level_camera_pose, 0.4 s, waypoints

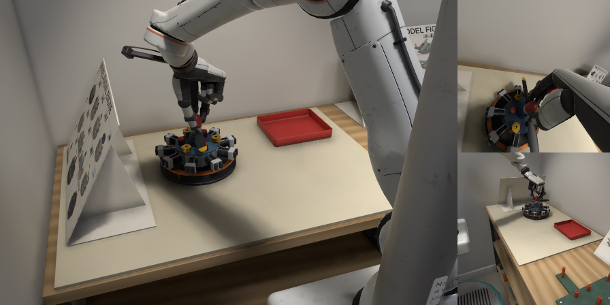R -98 477 962, 0 100 0, 34 0 94, 20, tips 15 46 176, 34 86 177, 9 89 178, -14 61 79, -31 60 72. Base. Camera 628, -1 52 86, 100 2 0
R475619491500600500534500594020t500500500i500500500m500500500r500500500l500500500 B500500500

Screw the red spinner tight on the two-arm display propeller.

R476619490500600500535500594008t500499500l501500500
